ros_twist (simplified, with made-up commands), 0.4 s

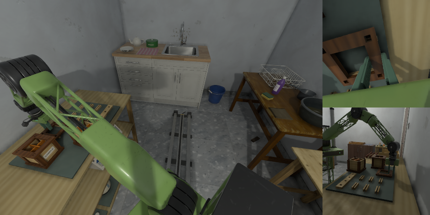R 1026 195 26, 0 0 -100, 86 51 0, 27. Base. Camera -3 131 767, 51 -57 -64, -74 -67 0

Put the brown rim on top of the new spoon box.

twist: {linear: {x: 0.000, y: 0.000, z: 0.153}, angular: {x: 0.00, y: 0.00, z: 0.00}}
gripper: {position: 0.000}
cmd_vel: {linear: {x: 0.000, y: 0.000}, angular: {z: 0.000}}
